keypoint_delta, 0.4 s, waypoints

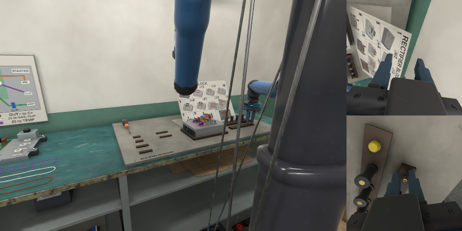R 492 343 1034, 0 100 0, 81 0 -58, 19. L 42 17 1040, -2 84 54, -38 -51 77, 46. Base. Camera 386, 0 28 96, 100 1 0

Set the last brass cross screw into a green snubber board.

R498499500516500489486500511 B500500500
